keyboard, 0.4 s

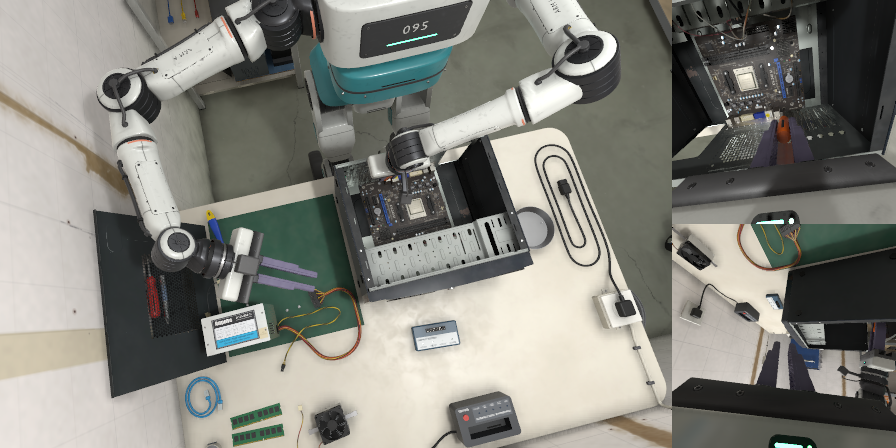R -63 782 64, 83 53 -16, 19 0 98, 16. L 122 948 348, -4 98 17, -98 -1 -21, 20. Base. Camera 1802, -1 97 22, 100 1 0

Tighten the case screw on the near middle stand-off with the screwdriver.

L> i2 q50 l9 x20
